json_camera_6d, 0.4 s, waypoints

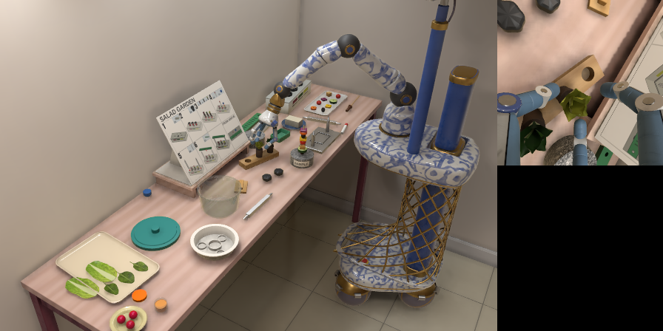R 46 -101 2199, -39 89 22, -87 -43 22, 58, tips 0 -37 146, 32 18 147, -32 18 147. Base. Camera 2074, 0 -84 -55
{"arm": {"position": [0.046, -0.101, 2.199], "rotation": [-0.297, 0.106, -0.949, -0.872, -0.435, 0.224], "gripper": 0.058, "thumb": [0.000, -0.037, 0.146], "index": [0.032, 0.018, 0.147], "middle": [-0.032, 0.018, 0.147]}, "base": [0.000, 0.000, 0.000]}

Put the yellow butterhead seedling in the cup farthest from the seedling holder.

{"arm": {"position": [0.040, -0.076, 2.209], "rotation": [-0.297, 0.105, -0.949, -0.871, -0.438, 0.224], "gripper": 0.058, "thumb": [0.000, -0.037, 0.146], "index": [0.032, 0.018, 0.147], "middle": [-0.032, 0.019, 0.147]}, "base": [0.000, 0.000, 0.000]}
